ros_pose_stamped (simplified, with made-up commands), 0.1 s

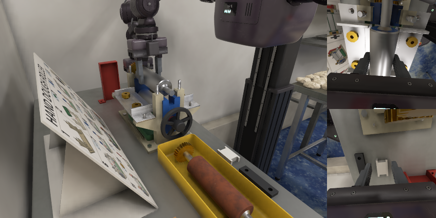R 396 -239 65, 0 1 -100, 100 -1 0, 44. L 438 -42 170, 0 8 -100, -100 0 0, 49. Base. Camera 696 526 391, -42 -78 -47, -88 48 -1
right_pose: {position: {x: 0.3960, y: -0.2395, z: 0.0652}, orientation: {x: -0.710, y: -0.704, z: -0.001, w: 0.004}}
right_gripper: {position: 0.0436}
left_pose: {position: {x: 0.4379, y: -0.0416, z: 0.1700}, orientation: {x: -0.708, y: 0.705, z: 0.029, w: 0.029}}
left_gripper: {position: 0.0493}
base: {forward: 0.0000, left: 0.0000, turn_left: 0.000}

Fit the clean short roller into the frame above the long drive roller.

right_pose: {position: {x: 0.3957, y: -0.2397, z: 0.0653}, orientation: {x: -0.710, y: -0.704, z: -0.001, w: 0.003}}
left_pose: {position: {x: 0.4371, y: -0.0415, z: 0.1683}, orientation: {x: -0.708, y: 0.705, z: 0.030, w: 0.030}}
left_gripper: {position: 0.0370}
base: {forward: 0.0000, left: -0.0001, turn_left: 0.000}
